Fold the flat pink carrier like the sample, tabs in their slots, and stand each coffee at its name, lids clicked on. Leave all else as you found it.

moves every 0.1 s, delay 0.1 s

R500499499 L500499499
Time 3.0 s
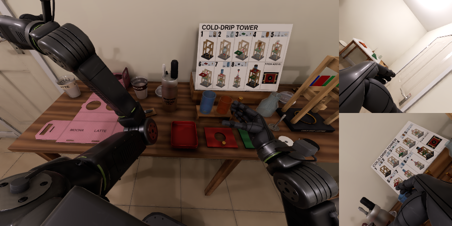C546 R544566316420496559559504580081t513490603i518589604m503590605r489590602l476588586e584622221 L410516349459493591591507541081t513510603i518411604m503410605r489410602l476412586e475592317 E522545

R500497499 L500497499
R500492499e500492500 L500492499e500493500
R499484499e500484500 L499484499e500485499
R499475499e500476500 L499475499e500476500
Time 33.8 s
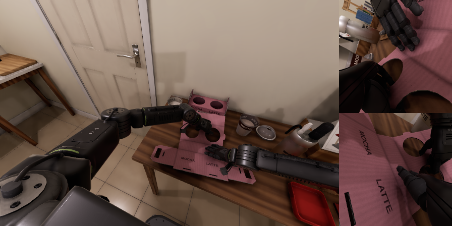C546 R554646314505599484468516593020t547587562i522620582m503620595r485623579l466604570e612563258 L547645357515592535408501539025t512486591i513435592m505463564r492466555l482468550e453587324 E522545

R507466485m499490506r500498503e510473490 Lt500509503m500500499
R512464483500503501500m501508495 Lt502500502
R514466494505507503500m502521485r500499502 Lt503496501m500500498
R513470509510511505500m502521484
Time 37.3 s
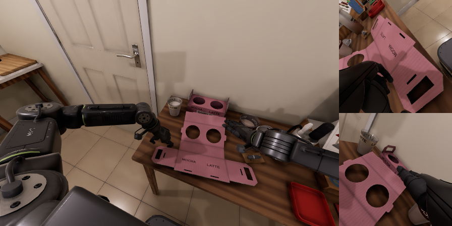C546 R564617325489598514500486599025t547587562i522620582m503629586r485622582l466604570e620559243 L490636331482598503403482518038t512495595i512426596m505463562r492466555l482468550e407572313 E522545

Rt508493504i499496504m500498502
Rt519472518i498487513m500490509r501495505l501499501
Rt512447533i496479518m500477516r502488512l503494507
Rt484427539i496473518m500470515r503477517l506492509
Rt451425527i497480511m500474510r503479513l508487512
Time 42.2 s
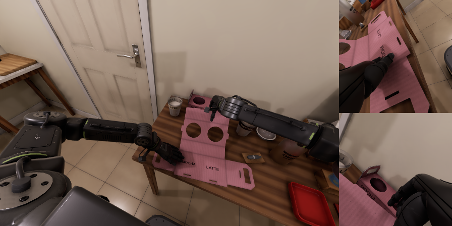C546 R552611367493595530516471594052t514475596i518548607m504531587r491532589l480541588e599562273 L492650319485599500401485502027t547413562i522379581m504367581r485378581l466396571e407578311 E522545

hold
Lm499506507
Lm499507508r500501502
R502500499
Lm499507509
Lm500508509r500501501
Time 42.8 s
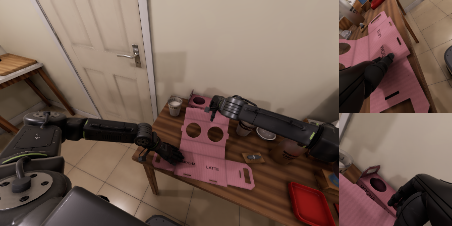C546 R552611367493595530516471594052t514475596i518548607m504531587r491532589l480541587e599562273 L493650319486599500401486502026t547413562i522379581m504368581r485378582l466396571e407578311 E522545

Lm500509510
Lm500510511r500501501
hold
Ri500503500 Lm499510511r500500499
Ri500499500 Lm499511512
Ri500498499 Lm500512512
Lm500513513r500499498
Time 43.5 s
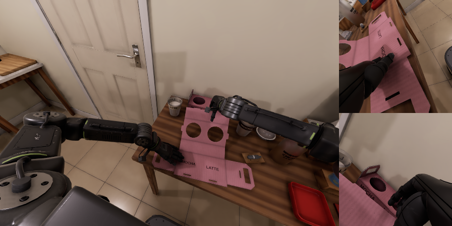C546 R552611367493595530516471594052t514475596i518548607m504531587r491532589l480541587e599562273 L493649319486599501401486502026t547413562i522380581m503369583r485380584l466396571e407578311 E522545

Ri500499500
Ri500498499 Lm500513513r500499497
Ri500499499 Lr500499497
Ri500501500 Lm500514513r500499496
Ri500499499 Lm500514514r500498495
Ri500497499 Lr500498495
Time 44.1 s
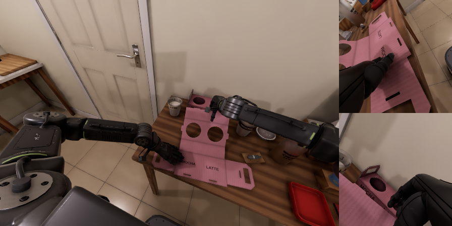C546 R552611367493595530516471594051t514475596i518546606m504531587r491532589l480541587e599562273 L493649319486599501401486502025t547413562i522380581m504370584r485379583l466396571e407578311 E522545

Ri500497499 Lm500515514r500499499
Ri500498499 Lr500499501
Lr500500501
Lm500516515r500501502
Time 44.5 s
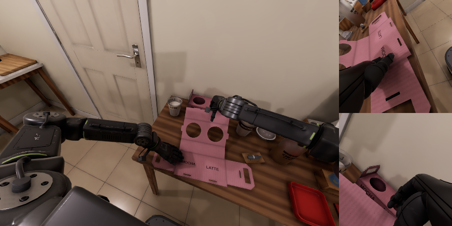C546 R552611367493595530516471594049t514475596i518542604m504531587r491532589l480541587e599562273 L493649319486599501401486502025t547413562i522380581m504370584r485377580l466396571e407578311 E522545

Ri500499499
Ri500498499
Lm500516515
R500499500i500498499 Lm500517515
R499499500
hold
Ri500499499 Lm500517515
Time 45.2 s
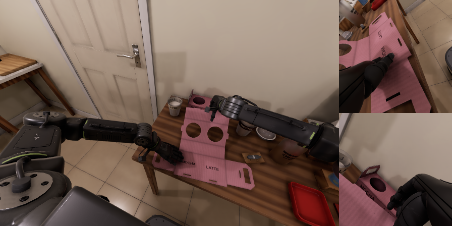C546 R552611367493595530516471594048t514475596i518539602m504531587r491532589l480541587e598562273 L493649319487599501401487502025t547413562i522380581m503371585r485378582l466396571e406578311 E522545

hold
Lm500517515
Ri500499499
R502504504497500500500 Lm500517516
R504512514491500501500
R505520521486499502500i499499499e475495519 Lm500518516
R505523522485499502500
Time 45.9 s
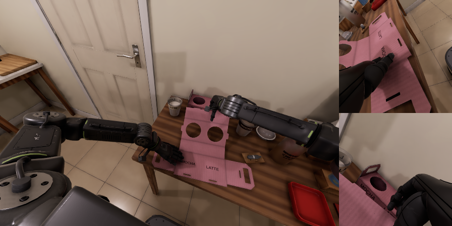C546 R553613369493597525516477596047t514475596i518537601m504531587r491532589l480541587e594561276 L493649320487599501401487502025t547413562i522380581m503370585r485378582l466396571e406578311 E522545

R503522514489499501500i500499499
R501519502i500499499 Lm501518515
R499516492502500499500i500499499
R498512486511501498500i500499499 Lm500517515
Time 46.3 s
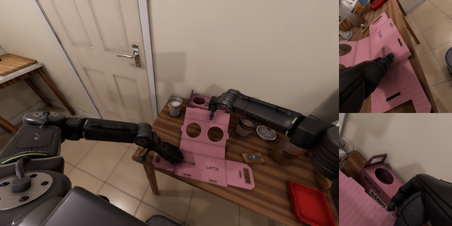C546 R554620373491599513515489598046t514475596i517536599m504531587r491532589l480541587e590562279 L493649319487599501401487502025t547413562i522380581m504371585r485378582l466396571e406578311 E522545

R497507486518502498500i500499499 Lm500518515
R497504490521502497500i500499499
R497503494521502497500i500499498e509524488
R497504497521502496500e504525490
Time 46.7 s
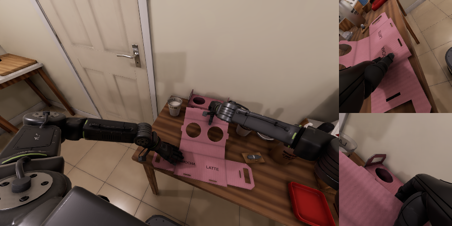C546 R553623370495595531516470594046t514475596i517535598m504531587r491532589l480541587e595569274 L493649319487599501401487502025t547413562i522380581m503371585r485378582l466396571e406578311 E522545

R498504498520502496500i500499498e502526490
R497504498521501495500t502501501i500498498m501498498
R498508500519501496500t503502501i500497497m501497496
R499517502516501497500i500496497
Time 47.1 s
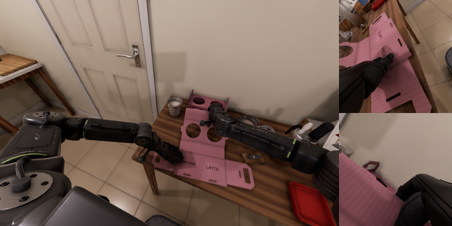C546 R552623370500586552516449585047t513474596i517534596m504532588r491532589l480541587e595578271 L493649319487599501401487502025t547413562i522380581m503371586r485378582l466396571e406578311 E522545

R500523503515501498500t504502501i500495496m501496495l501499500
R500522501516500498500t502503502i500495496m500496495 Lm501517515
R499519497519500498500
R498515494520499498500e490529489 Lm501517515
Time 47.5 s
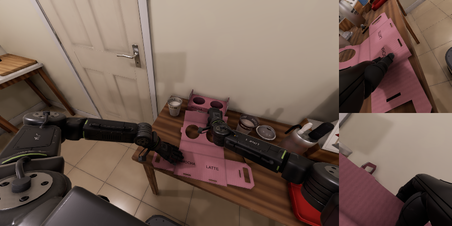C546 R553629371502576565514436575044t514475596i517530593m505532589r491532589l480540587e592587268 L493649319487599501401487502025t547413562i522380581m504371585r485378582l466396571e406578311 E522545

R498512492521499498500
R498511491520498498500
R498509492517499498500
R499506494511499499500
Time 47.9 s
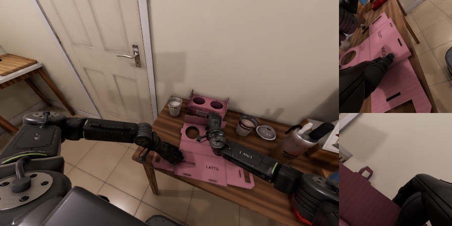C546 R553632370502561579512421560041t513477597i517529592m505531588r491532589l481540587e590594265 L493649320487599501401487502025t547413562i522380581m504371585r485378582l466396571e406578311 E522545

Ri500502500 Lm501518516
R499502498503500500500i500503501
Rt503499500
Rt502500500i500501499
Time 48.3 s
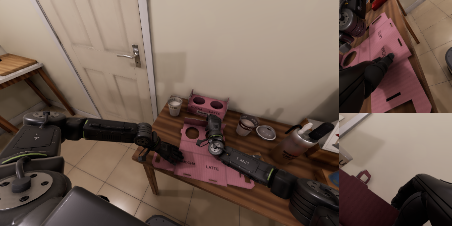C546 R552632369502556583511417555041t513477598i517531592m505531587r491532589l481540587e589596265 L493649320487599501401487502025t547413562i522380581m504371585r485378582l466396571e406578311 E522545

R500502499i500499499m500497497
Rt501500500m500499498
Rt500499500i500500501m500501500
Ri500502501r500501500l500501500
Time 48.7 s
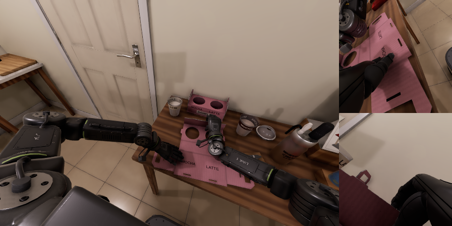C546 R552632369502555583511417555041t512478598i517531592m504532588r491532589l481540587e589596265 L493649320487599501401487502025t547413562i522380581m504371585r485378582l466396571e406578311 E522545

Ri500503501m500501500r500502501l500502500
Ri500503501m500501500r500503501l499503501
Rt500501500i500508504m500509504r500509505l499509502
Rt500506503i500532511m499528510r499527510l497518505
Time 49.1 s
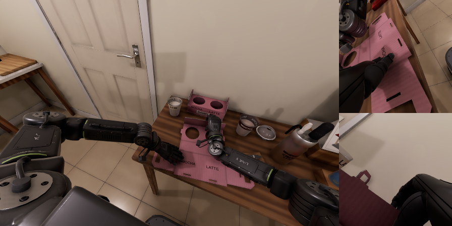C546 R552632369502555583511417555043t512479599i517535594m504535591r491535590l480543588e589596265 L493649320487599501401487502025t547413562i522380581m504371585r485378582l466396571e406578311 E522545

Rt500510504i500546511m499549512r499535512l497533503
Rt501512505i502551503m499558505r499541508l497529500 Lm501519515
Rt501511504i501530499m500531504r499531503l499523496
Ri501510498m500509500r499516500l501512495
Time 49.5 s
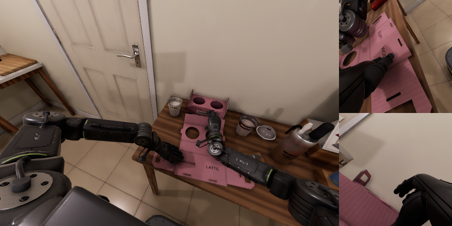C546 R552633369502555583511417554081t513490604i518590604m503593603r490580603l476577591e589596265 L493649320487599501401487502024t547413562i522380581m504371586r485378582l466396571e406578311 E522545

Rt500505501m500496502r499508499
Rr500505499l500505497
Rt500499500l499505497
hold
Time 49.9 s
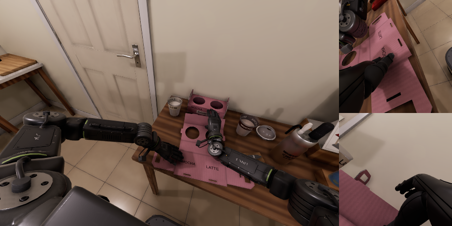C546 R552633369502555584511417554081t513495605i518587605m503590605r490590602l477584588e589596265 L493649319487599501401487502024t547413562i522380581m504372585r485378582l466396571e406578311 E522545

Rt500496499r500501500 Lm500518516
Rt500496499
R499499499497500500500t499495498
R498497498489500501500t499495498
R497496496482499502500t499495498
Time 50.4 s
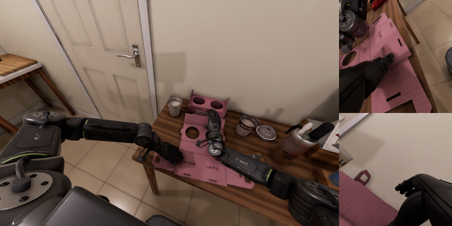C546 R552633369502556583511418556081t513492604i518587605m503589605r490590602l477585587e590596265 L493649319487599501401487502025t547413562i522380581m504371585r485378582l466396571e407578311 E522545

R496494495478499503500t500496499e515477505
R495494495477498503500t500499500e514472509 Lm501519516
R495494495476498502500
R495495495475498502500
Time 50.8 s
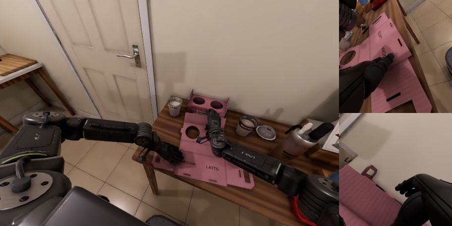C546 R551632367499575567513434574081t512488603i518587605m503589605r490590602l477586587e594588267 L493649320487599501401487502025t547413562i522380581m504371586r485378582l466396571e406578311 E522545

R495494495475499503500
R494495495475499503500
R494494495476499503500
R495495495476499503500e495464517
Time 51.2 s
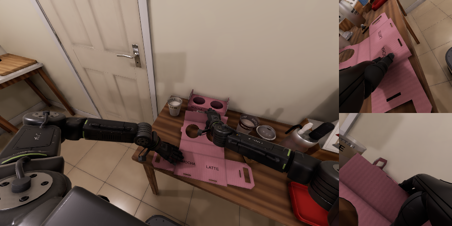C546 R549630365496590543513458590081t512489603i518588605m503589605r490590602l477586587e595577271 L493649319487599501401487502025t547413562i522380581m504371586r485378582l466396571e406578311 E522545

R496495495476499503500
R496496494479499502500
R495497490486499501500
R495499485492500501500
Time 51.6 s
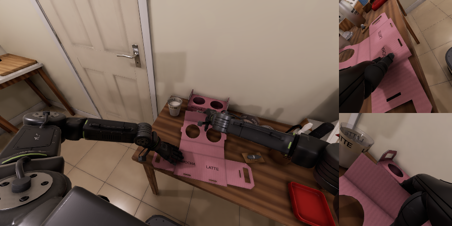C546 R547630363493598519513482598081t512489603i518589604m503589605r490590602l477586587e594567276 L493649319487599501401487502025t547413562i522380581m504371586r485378582l466396571e406578311 E522545

R495502480494500501500i500501500
R495506476493499501500 Lm500519515
R494509474491499501500
R494512474491499501500e504497498
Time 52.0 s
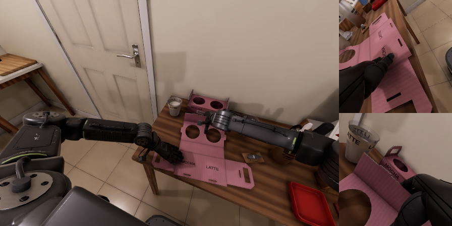C546 R546630356492599511513490599081t512489603i517591603m503589605r490590602l477587586e596567274 L493649319487599501401487502024t547413562i522380581m504372586r485378582l466396571e406578311 E522545

R495516477490499501500i501497501e501501499
R496519482491499501500e499503500 Lm500519516
R496520486493499500500i501496502e497508500 Lm500519516
R497521488495499500500i501494502e497509500 Lm498519515
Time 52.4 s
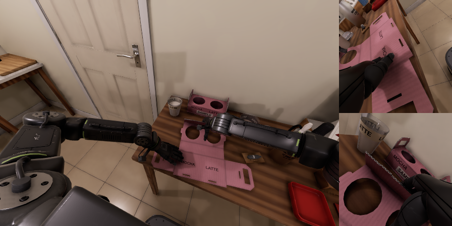C546 R544635349491600501512500599081t512489603i517594602m503594604r490592601l477587586e596567274 L493649319487599501401487502024t547413562i522380581m506373587r485378582l466396571e406578311 E522545

R497520490i501492503m501493502r500497501e497509500 Lm498518515
R498516493i501491503m501491502r500496501 Lm497517514
R498511495i501490503m501490502r500495501 Lm497516514
R499504497i501490503m501489502r500495501 Lm497517514
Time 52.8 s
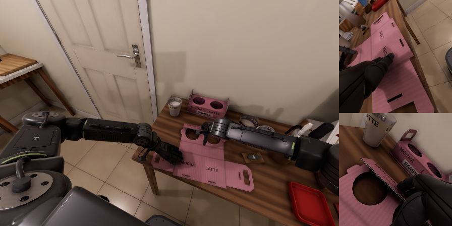C546 R544640347491600499512502599081t512489603i518592603m503595604r489592602l477587586e596570274 L493649319487599501401487502024t547413562i522380581m506373587r485378582l466396571e406578311 E522545

R500496499i501489504m501490502 Lm497516514
R501490502500500500500m501491502r500499501 Lm496516513
R501485505501500500500i500491503m501492502r500501500
R502483508503500500500i500495501r500502500 Lm496515513
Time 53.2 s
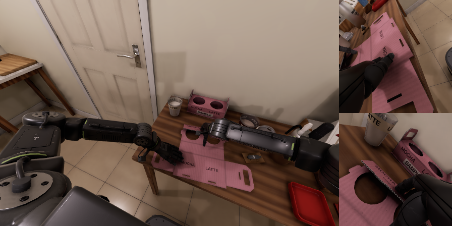C546 R544639347491600498511503599081t512489603i519586605m504588606r489588603l477587586e596568274 L493649319487599501401487503024t547413562i522380581m505372587r485378582l466396571e406578311 E522545

R503481511505501500500i499498500 Lm496515513
R501482517505501500500i499500500m500499500
R496484526i499503499m499503499 Lm496514513
R489493535501499500500i500505498m499506498
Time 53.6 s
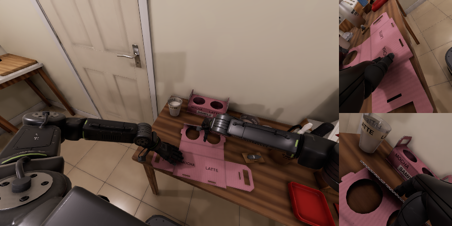C546 R544633351491600503512498599081t512489603i518582606m504583607r489590602l477587586e595566275 L493649319487599501401487503024t547413562i522380581m504372587r485378582l466396571e406578311 E522545

R482506541500498501500i500505498e462504523
R480519539499497503500i500506498 Lm496514512
R483528532499497505500i500506498m500502500 Lm496515513
R489527521
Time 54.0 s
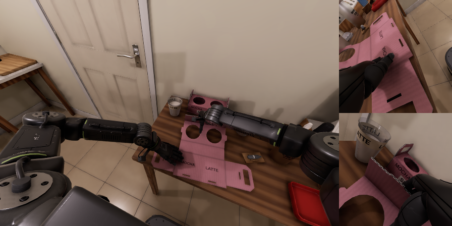C546 R539635364489599502510499600081t512489603i517585606m503589605r489590602l477587586e583569282 L493649319487599501401487503024t547413562i522380581m504372586r485378582l466396571e407578311 E522545

R495518511500499503500 Lm495514512
L499506500
hold
Lm495513511
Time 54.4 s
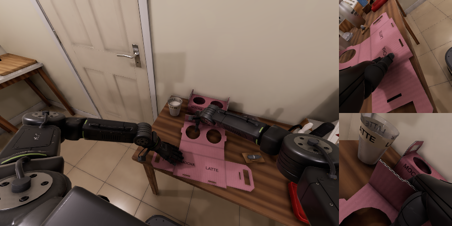C546 R536641368486599501508500600081t512489603i517587605m503590605r489590602l477587586e578573283 L493649319487599501401487503024t547413562i522380581m504372587r485378582l466396571e406578311 E522545

R500500500
R500500499
R500499492497501500500
R499498484493501501500
R497498478490501501500
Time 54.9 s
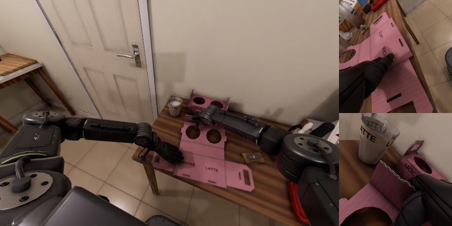C546 R536640366486599498509503600081t512489603i517587605m503590605r489590602l477587586e579572283 L493649319487599501401487503024t547413562i522380581m504372586r485378582l466396571e407578311 E522545

R495499476489500501500
R494498478490499501500
R494496480492499502500e506493499
R495490484495498502500
